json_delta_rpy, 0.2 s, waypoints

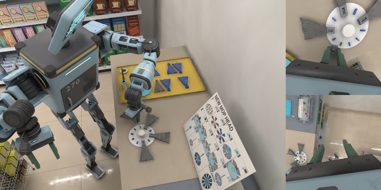R 437 -423 357, 32 -14 -94, -39 -92 0, 60. L 442 62 67, -1 1 -100, -4 -100 -1, 19. Base. Camera 966 -489 1073, -44 53 -73, 80 60 -5

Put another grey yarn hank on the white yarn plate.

{"right": {"position": {"x": 0.1, "y": 0.3, "z": -0.5}}, "left": {"position": {"x": 1.6, "y": -26.3, "z": -12.0}, "rotation": {"roll": -0.4, "pitch": -0.3, "yaw": -5.0}, "grip": 0.10}, "base": {"forward": -0.1, "left": 0.0, "turn_left": 0.0}}
